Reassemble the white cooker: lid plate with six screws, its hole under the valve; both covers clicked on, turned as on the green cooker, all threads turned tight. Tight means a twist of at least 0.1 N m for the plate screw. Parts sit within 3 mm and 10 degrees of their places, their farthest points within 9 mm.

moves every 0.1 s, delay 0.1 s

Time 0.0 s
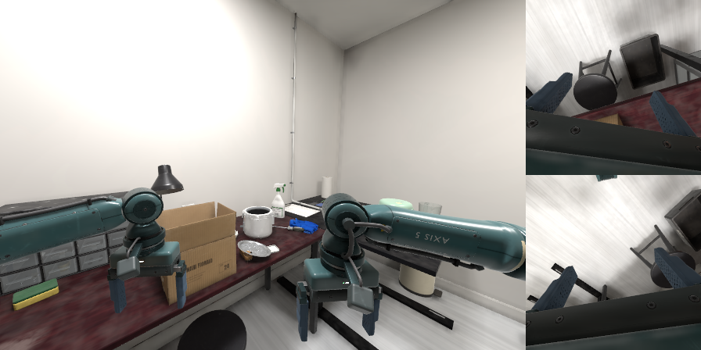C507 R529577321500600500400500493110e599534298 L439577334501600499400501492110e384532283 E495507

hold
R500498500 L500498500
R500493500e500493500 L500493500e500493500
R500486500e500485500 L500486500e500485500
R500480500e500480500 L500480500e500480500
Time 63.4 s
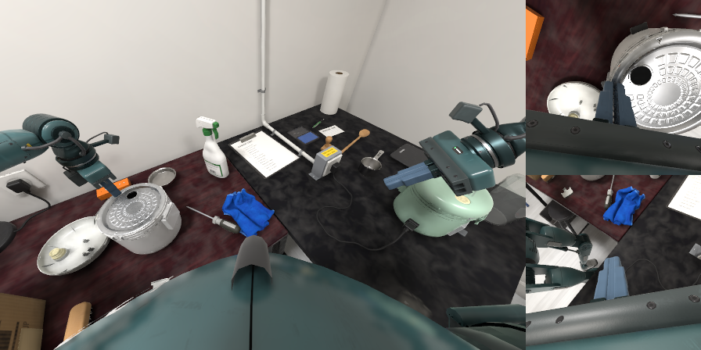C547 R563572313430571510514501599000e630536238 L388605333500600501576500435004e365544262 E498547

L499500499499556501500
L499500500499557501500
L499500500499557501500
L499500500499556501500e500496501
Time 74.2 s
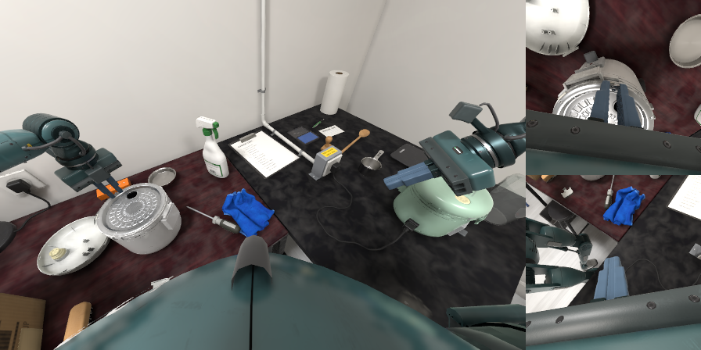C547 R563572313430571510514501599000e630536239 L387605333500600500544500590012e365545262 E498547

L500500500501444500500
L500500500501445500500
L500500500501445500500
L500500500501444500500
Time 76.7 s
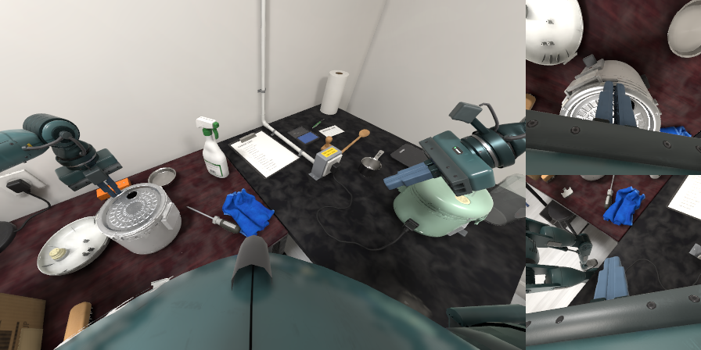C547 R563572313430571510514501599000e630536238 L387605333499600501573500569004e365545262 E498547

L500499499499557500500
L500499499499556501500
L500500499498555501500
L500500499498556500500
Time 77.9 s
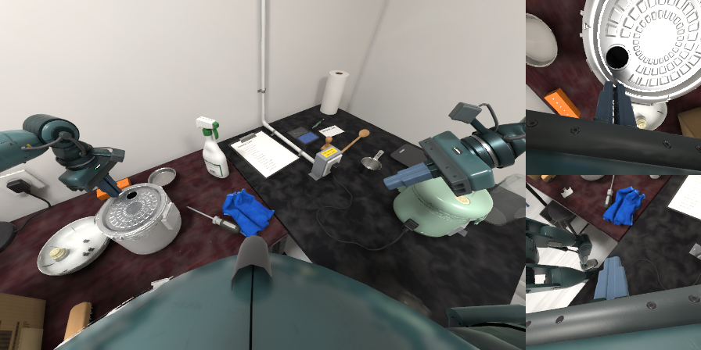C547 R563572313430571510514501599000e630536239 L388605333500600500482500402004e365544262 E498547

L499499501499556501500
L499499501499556501500e500497501
L499499501499556501500
L500499501500556501500
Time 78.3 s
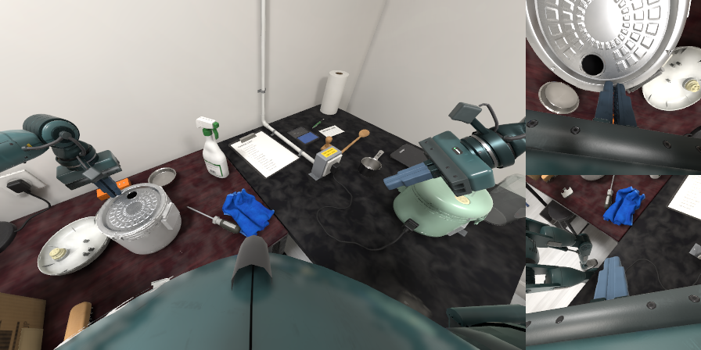C547 R563572313430571510514501599000e630536239 L387605333500600500415500448004e365544262 E498547

L500499500500553501510
L500499500500534501508
L500500500
L500501500499502500500
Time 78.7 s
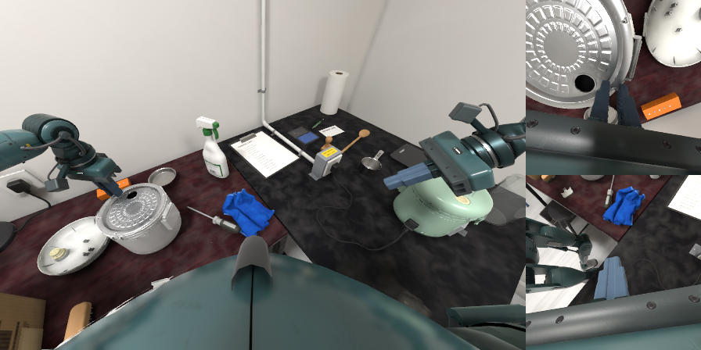C547 R563572313430571510514501599000e630536239 L387605333499600501401499515014e365544262 E498547

L500501500499496500500
L500500500500477500500
L500500500501456500500
L500500500501446500500
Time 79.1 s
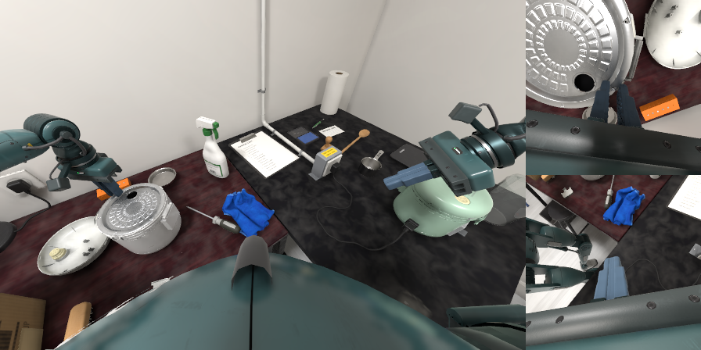C547 R563572313430571510514501599000e630536239 L387605333499600500400499502012e365544262 E498547

L500500500501444500500e500498501
L501500500501444500500
L500499500502444500500
L500500499501445500500
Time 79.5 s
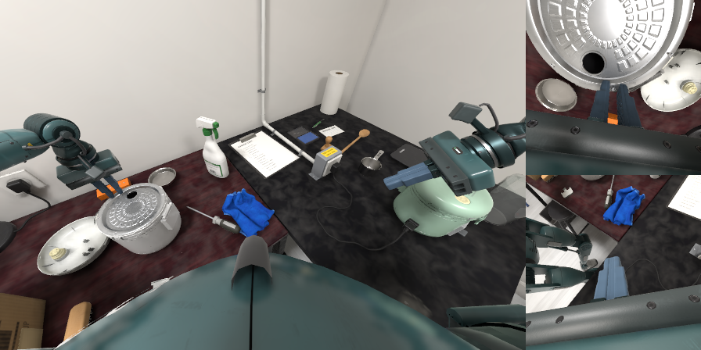C547 R563572313430571510514501599000e630536239 L387605333499600500431500428012e365544262 E498547

L500500500501444500500
L500500500501444500500
L500500500501444500500
L500500500501445500500e500499500
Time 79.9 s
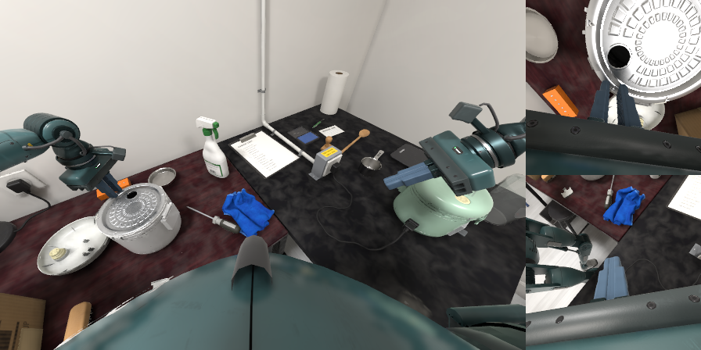C547 R563572313430571510514501599000e630536239 L387605333499600500507500400012e365545262 E498547

L500500500502445500500
L500500500502444500500
L500501500501443499500
L500500500501444499500
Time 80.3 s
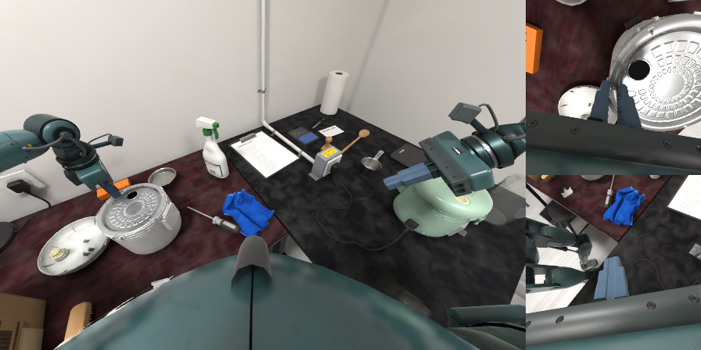C547 R563572313430571510514501599000e630536239 L387605333499600500579501438012e365545262 E498547

L500500500501444500500e500498501
L500500500501444500500
L500499500501445500500
L500500499501444500500
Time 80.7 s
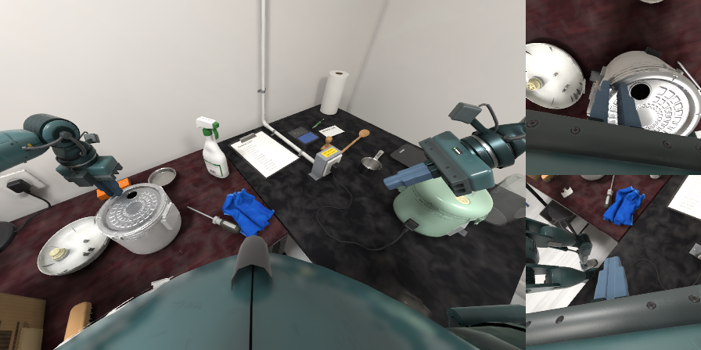C547 R563572313430571510514501599000e630536239 L387605333499600500598501517012e365544262 E498547

L500500500501445500500
L500500500501444500500
L500500500501444500500
L500500500501444500500
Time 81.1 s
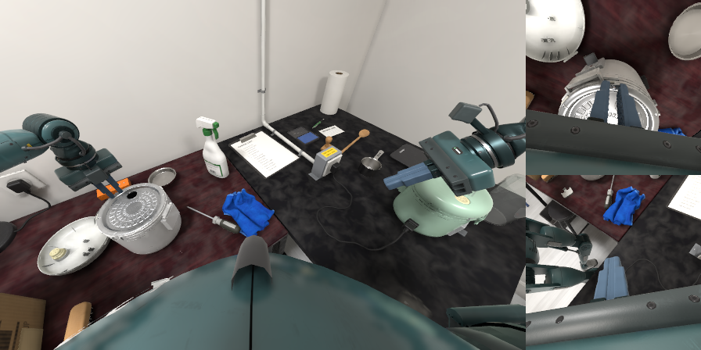C547 R563572313430571510514501599000e630536239 L387605333499600500554500584012e365545262 E498547

L500500501501444500500e500498501
L500500500501444500500
L500500500501444500500
L500500500501444500500
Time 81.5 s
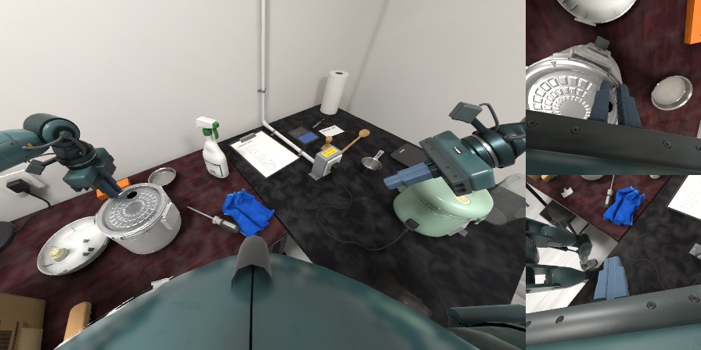C547 R563572313430571510514501599000e630536239 L387605333499600500472499596012e365545262 E498547

L500500500501448500500
L500500500501468500500
L500500500501488500500
hold
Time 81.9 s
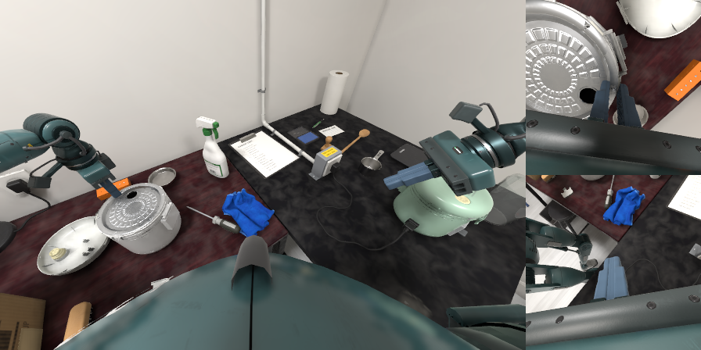C547 R563572313430571510514501599000e630536239 L387605333499600500417499556012e365546262 E498547

hold
L500500500500500500488
hold
L500500501
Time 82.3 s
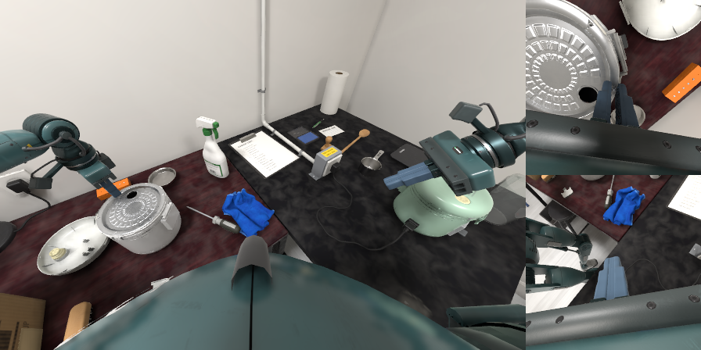C547 R563572313430571510514501599000e630536239 L387605333499600501416499555005e365545262 E498547

hold
L500500500500504500500
L500500500499524500500
L500500500499544500500
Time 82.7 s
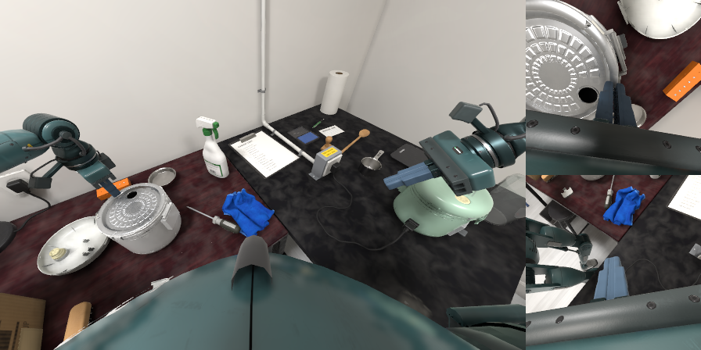C547 R563572313430571510514501599000e630536239 L387605333499600501420499560004e365546262 E498547

L500500500499554500500
L500500500499555500500e500497501
L500500500499555500500
L501500500499556500500
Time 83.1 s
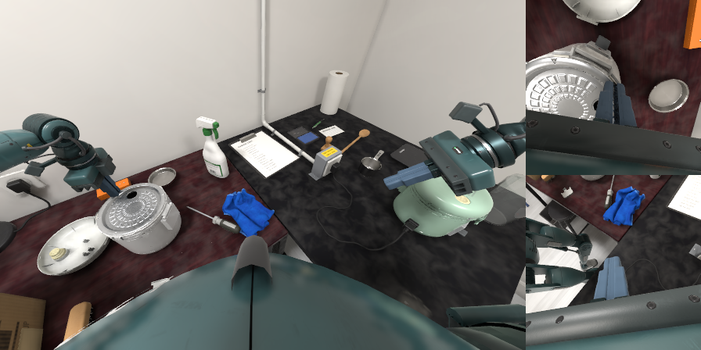C547 R563572313430571510514501599000e630536239 L387605333499600501487499599004e365545262 E498547

L501500500499556500500
L501500499499556500500
L500500499499556501500
L500500499498556501500
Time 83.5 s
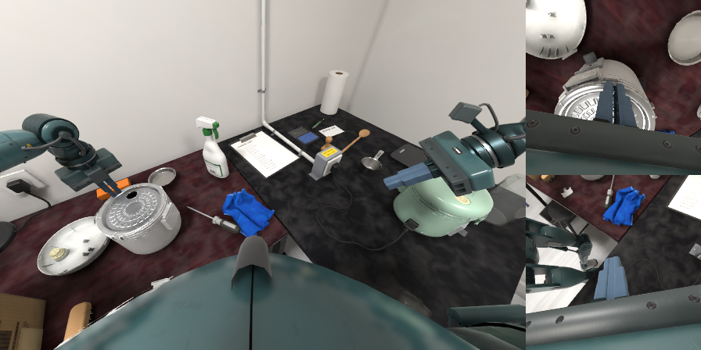C547 R563572313430571510514501599000e630536238 L387605334500600501565499576004e365545262 E498547

L500500499498557500500
L500500499498556500500e500497501
L500500499499555500500
L500500499499556500500
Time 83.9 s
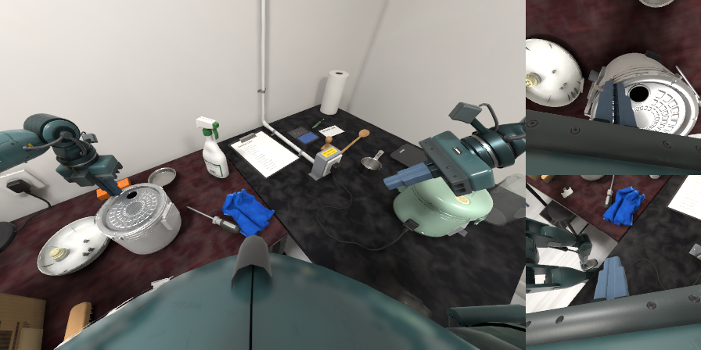C547 R563572313430571510514501599000e630536238 L387605334499600501600501503004e365545262 E498547

L500500499499556500500
L499500499499556501500
L499500499499556501500
L499500499498556501500
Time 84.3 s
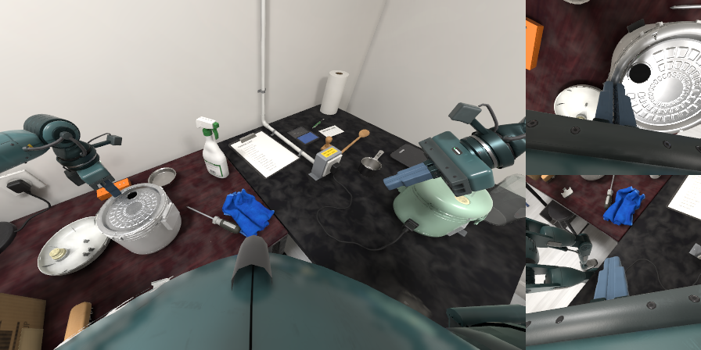C547 R563572313430571510514501599000e630536239 L387605334499600501569501428004e365545262 E498547

L499500499498556501500
L499500499499557500500e499496499
L499500499499556500500
L499500500499556501500
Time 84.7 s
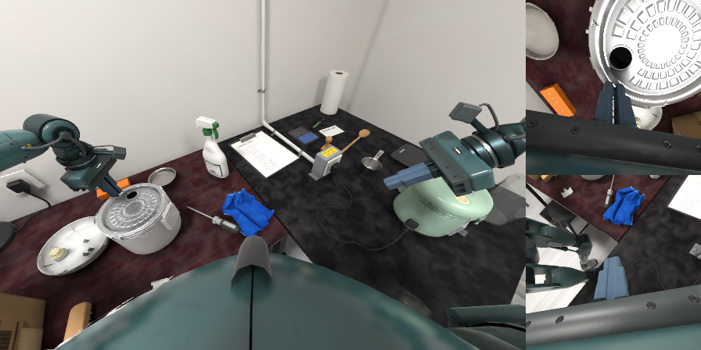C547 R563572313430571510514501599000e630536239 L387605333500600501492501400004e365544262 E498547

L499500500499556501500
L499500500499556501500
L499500500499555501500
L499499500499556501500
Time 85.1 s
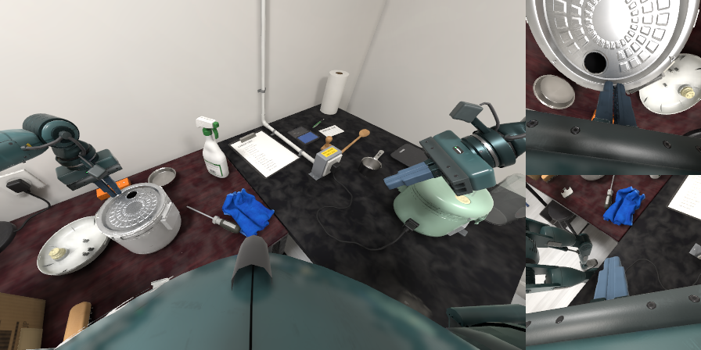C547 R563572313430571510514501599000e630536239 L387605333500600501421500439004e365544262 E498547

L499499500499557501500
L499500500499553501510
L499500501499533500508
L500500500499512500500
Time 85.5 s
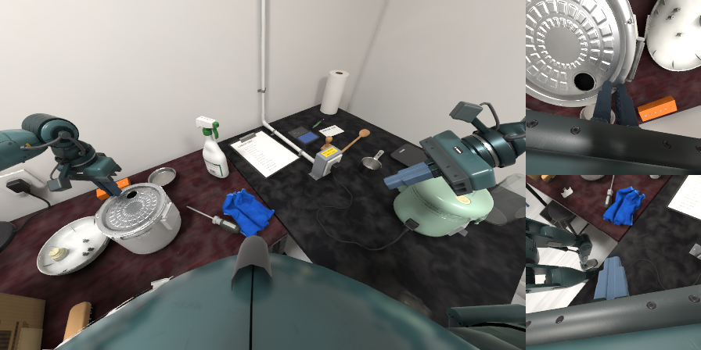C547 R563572313430571510514501599000e630536239 L387605333499600501401499512012e365544262 E498547

L501500500
L501500500500496501500
L500500500501477500500
L500500500501456500500e500497501
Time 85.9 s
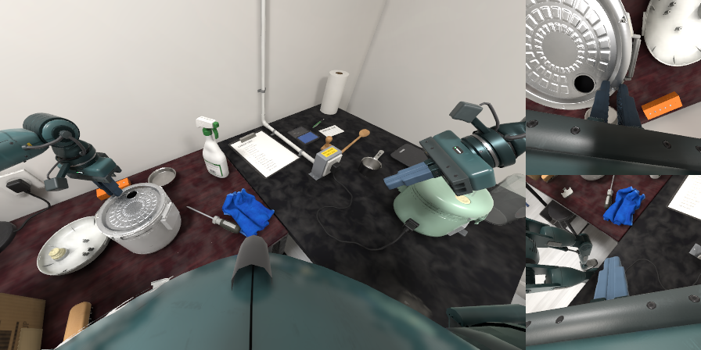C547 R563572313430571510514501599000e630536239 L387605333499600500400499509012e365544262 E498547

L500500500501446500500
L500500500501445500500
L500500500501444500500
L500500500501444500500
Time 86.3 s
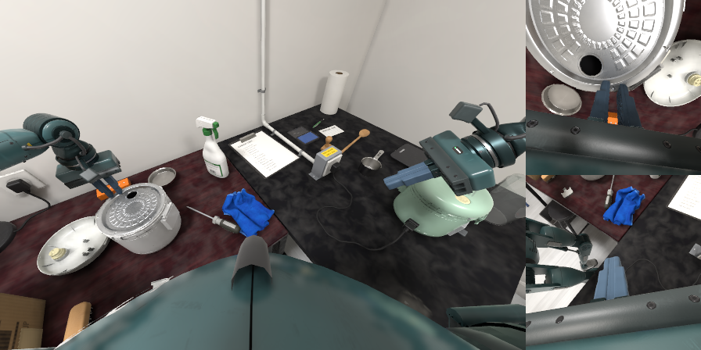C547 R563572313430571510514501599000e630536239 L387605333499600500423499436012e365544262 E498547

L500500500501444499500
L500500500502444499500
L500500500501444500500
L500500500501444500500e500497501
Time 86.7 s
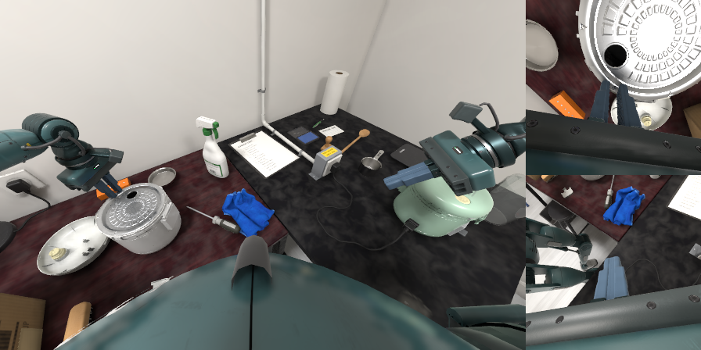C547 R563572313430571510514501599000e630536239 L387605333500600501496501400012e365544262 E498547

L500500500501444500500
L500500500501444500500
L500500500501444500500
L500500500501444500500
